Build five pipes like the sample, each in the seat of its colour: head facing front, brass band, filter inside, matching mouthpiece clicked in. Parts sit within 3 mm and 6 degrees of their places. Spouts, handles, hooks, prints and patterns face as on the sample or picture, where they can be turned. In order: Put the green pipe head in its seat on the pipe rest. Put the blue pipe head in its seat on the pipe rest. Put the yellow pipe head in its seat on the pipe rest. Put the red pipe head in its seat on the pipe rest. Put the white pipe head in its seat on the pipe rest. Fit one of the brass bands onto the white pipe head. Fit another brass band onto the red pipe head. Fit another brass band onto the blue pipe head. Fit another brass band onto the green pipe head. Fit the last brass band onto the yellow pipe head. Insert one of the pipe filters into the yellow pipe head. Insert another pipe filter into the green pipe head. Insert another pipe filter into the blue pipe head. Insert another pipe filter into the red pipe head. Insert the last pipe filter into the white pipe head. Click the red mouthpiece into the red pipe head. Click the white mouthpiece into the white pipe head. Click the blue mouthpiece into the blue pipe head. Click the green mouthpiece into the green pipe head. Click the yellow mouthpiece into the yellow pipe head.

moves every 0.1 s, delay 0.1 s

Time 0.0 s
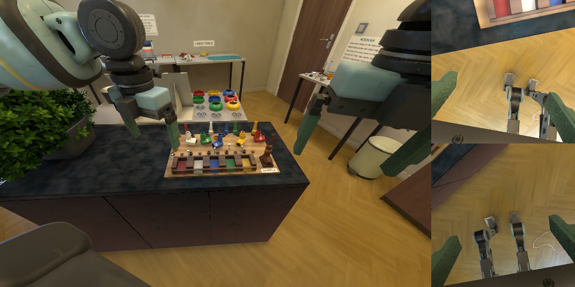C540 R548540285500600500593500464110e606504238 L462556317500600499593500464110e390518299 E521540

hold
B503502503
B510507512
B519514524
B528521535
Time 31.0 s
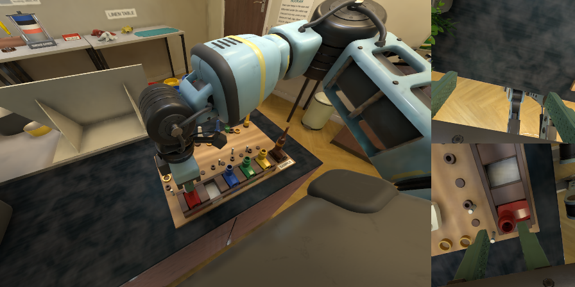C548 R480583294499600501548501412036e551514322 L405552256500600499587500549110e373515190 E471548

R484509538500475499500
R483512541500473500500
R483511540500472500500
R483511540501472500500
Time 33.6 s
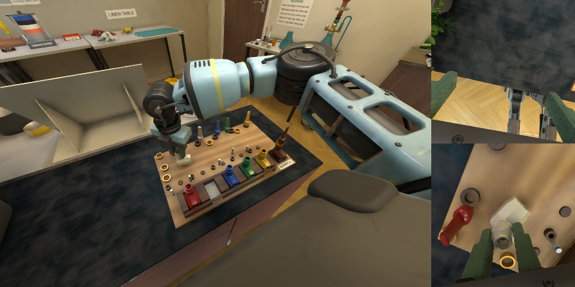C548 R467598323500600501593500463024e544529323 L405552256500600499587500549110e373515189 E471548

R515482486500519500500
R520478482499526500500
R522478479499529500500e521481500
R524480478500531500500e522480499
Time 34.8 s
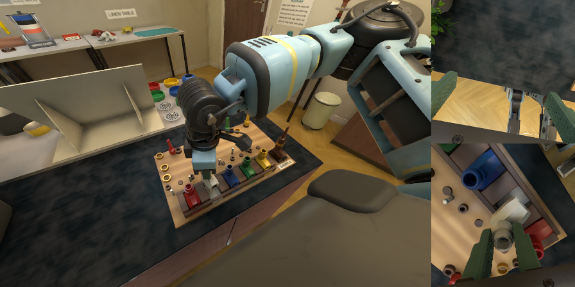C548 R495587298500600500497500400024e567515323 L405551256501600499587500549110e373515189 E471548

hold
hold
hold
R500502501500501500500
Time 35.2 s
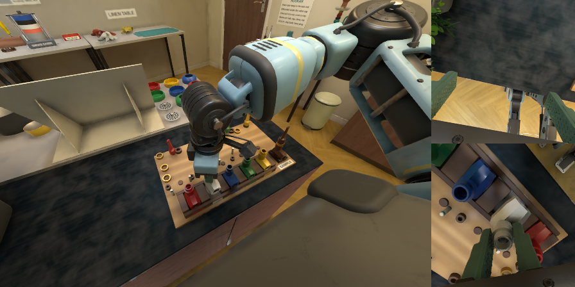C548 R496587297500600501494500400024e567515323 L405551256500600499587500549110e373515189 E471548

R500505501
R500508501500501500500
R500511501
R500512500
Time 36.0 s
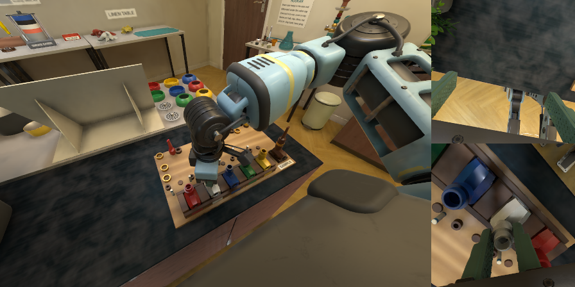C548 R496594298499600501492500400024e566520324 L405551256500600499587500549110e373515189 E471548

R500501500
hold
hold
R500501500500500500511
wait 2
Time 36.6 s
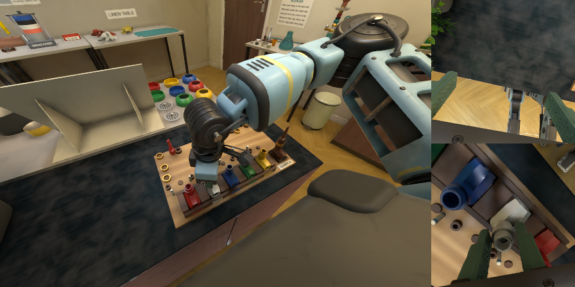C548 R496595298500600500492500400035e565520324 L405551256500600499587500549110e373515189 E471548

hold
R500493500
R500480500e504487497
R495470503500496500500e500482495
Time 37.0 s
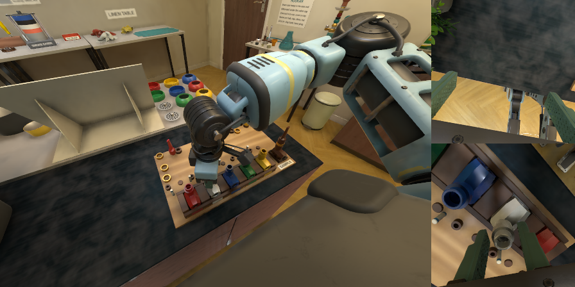C548 R496591298500600500492500400035e566518323 L405551256500600499587500549110e373515189 E471548

R486466509500490500500
R476477516500483500500
R467495521500476500500
R462511524500472500500
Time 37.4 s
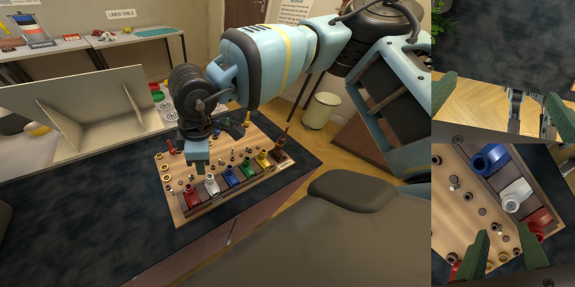C548 R486582304499600500517500401035e560515323 L405552256500600499587500549110e373515189 E471548

R462518525500472500500
R462521524500472500500
R463523523501473500500e467517498
R464524523501473500500e465517495
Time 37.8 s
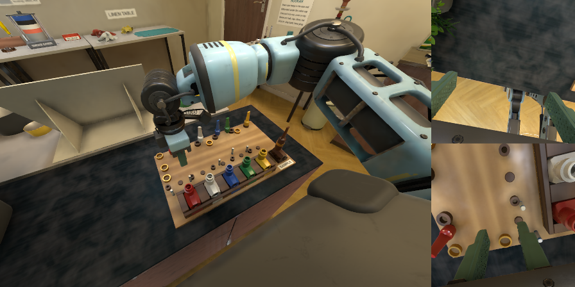C548 R469590314500600500555500417035e545523323 L405552256500600499587500549110e373515189 E471548

R464524524501473500500
R464524524500473501500
R464524524500473501500
R467521522501476500500
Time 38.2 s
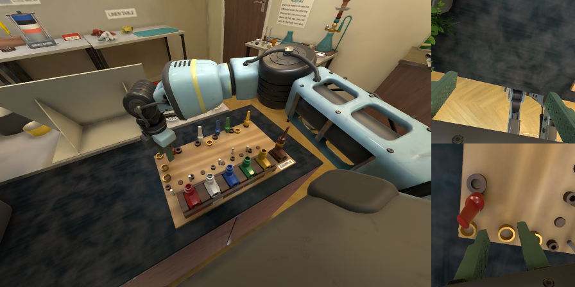C548 R454600325500600499584499446035e529532319 L405551256500600499587500549110e373515189 E471548

R472514517501480500500
R482508511501487501500
R492503505501494501500
hold
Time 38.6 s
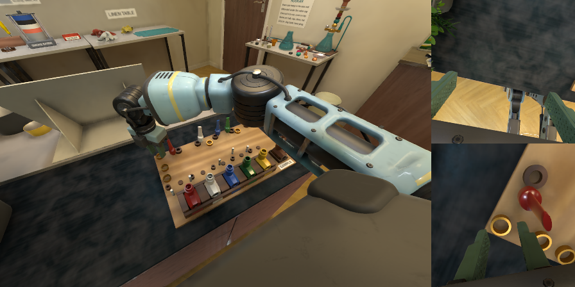C548 R446604330500600500593500464035e520537314 L406551256500600499587500549110e373515189 E471548

R500500501
hold
R500502501
R501506502
R501509502
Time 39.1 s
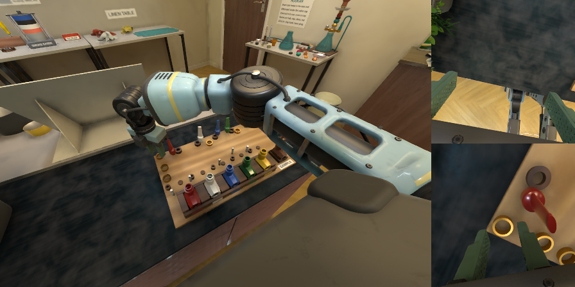C548 R445605330500600500593500464035e520538314 L406551256500600499587500549110e373515189 E471548

R500511501
R500509500
hold
R500501500
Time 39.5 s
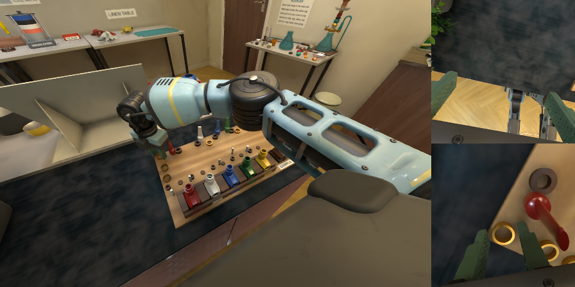C548 R446608330500600500593500464035e520540314 L406551256500600499587500549110e373515189 E471548

hold
hold
R500500500500500500464
hold
hold
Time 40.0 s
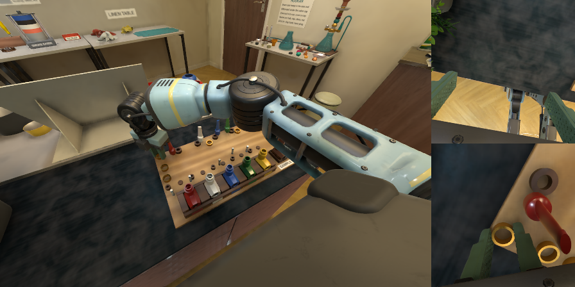C548 R446609330500600500593500464025e520540314 L405551256500600499587500549110e373515189 E471548

hold
R500492500
R500479500
R503467498
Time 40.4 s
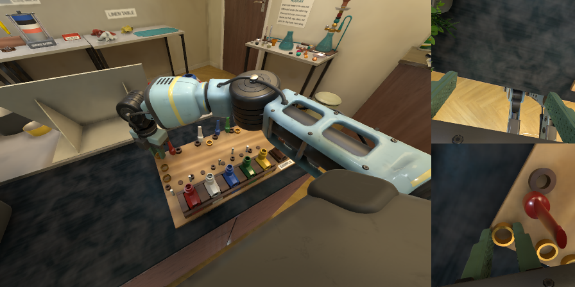C548 R446605330500600500593500464025e520538314 L406551256501600499587500549110e373515189 E471548

R508458495
R515457490
R523462485e528473510
R531472480e533475511
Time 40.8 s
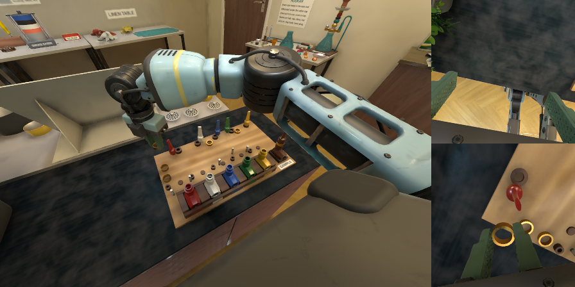C548 R452587326499600501593501464025e529527318 L406551256501600499587500549110e373515189 E471548

R537482476
R540490474
R541497473
R541501473
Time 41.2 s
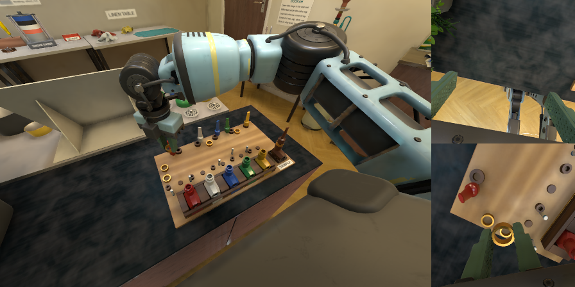C548 R469582316499600501593501464025e545521323 L405552256501600499587500549110e373515189 E471548

R541503472
R541505472e534496503
R542506472e533495501
R538505475
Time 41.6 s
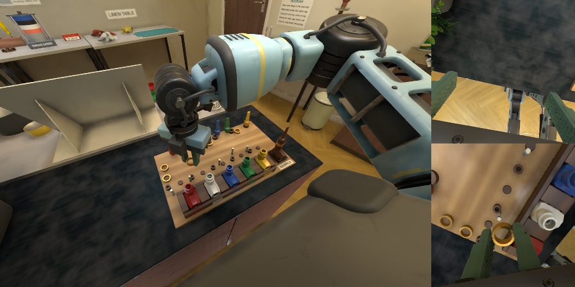C548 R487584303500600501593501464025e561519324 L405551256501600499587500549110e373515189 E471548

R529503481499500500500
R519503487
hold
R501501499
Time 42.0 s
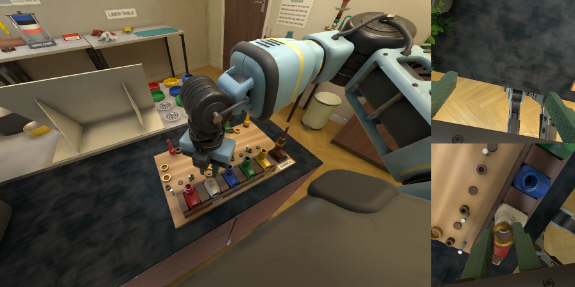C548 R496585298499600501593501464025e568519324 L405551256500600499587500549110e373515189 E471548

hold
hold
R500504501
R500508501
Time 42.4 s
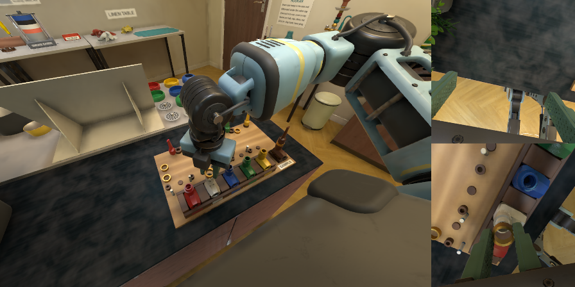C548 R496585298500600500593500464025e568519324 L405551256500600499587500549110e373515189 E471548

R500509501
R500508500
R500511500
R500515500
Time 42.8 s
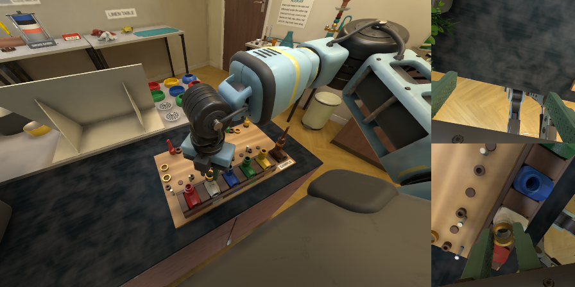C548 R496589298500600500593500464025e567522325 L405551256500600499587500549110e373515189 E471548

R500516500
R500515500
R500516500
hold
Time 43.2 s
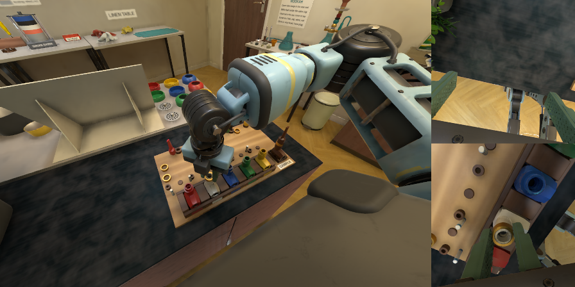C548 R495591299500600501593501464025e566523325 L405551256500600499587500549110e373515190 E471548

hold
R501509500
R501502500
R500501500e499496499
Re500497500
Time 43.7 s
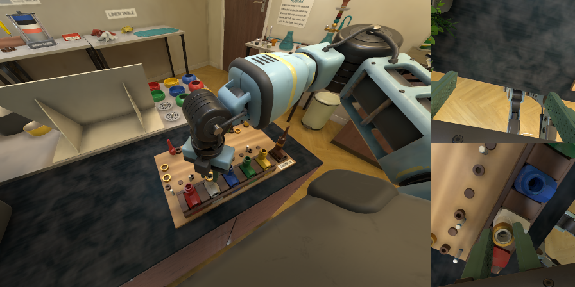C548 R496590298500600500593501464025e567522324 L405551256500600499587500549110e373515189 E471548

R500501500
hold
hold
hold
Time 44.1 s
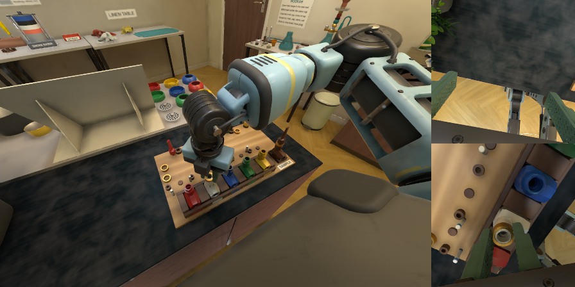C548 R495591298500600500593501464025e567523325 L405552256501600499587500549110e373515189 E471548

R500501500500500500511
hold
hold
hold
R499494500
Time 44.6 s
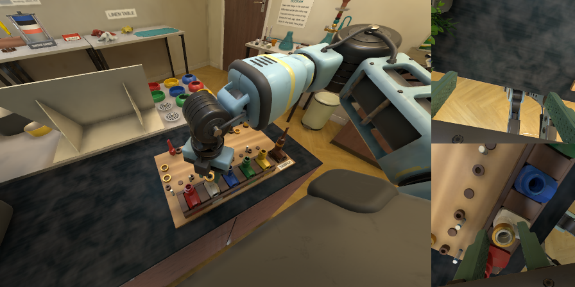C548 R496592298500600500593501464036e567523325 L405552256500600499587500549110e373515189 E471548

R497482501
R487480503
R472488506
R461501509
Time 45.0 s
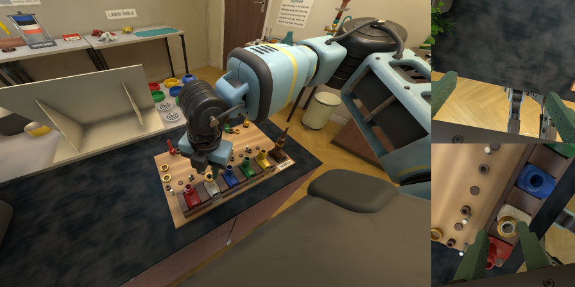C548 R491585299499600500593501464036e562520324 L405552256500600499587500549110e373515189 E471548

R459511510e462504498
R460518509
R462522508
R465526508
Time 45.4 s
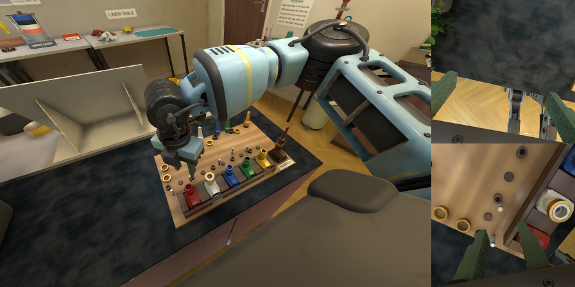C548 R474590303500600500593500464036e545524323 L405552256500600499587500549110e373515189 E471548

R467529508
R472528507
R478524505
R487515503
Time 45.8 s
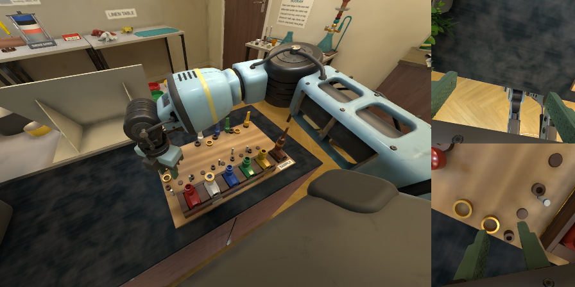C548 R460602306500600500593500464036e534532320 L405552256500600499587500549110e373515189 E471548

R495507501
hold
hold
hold
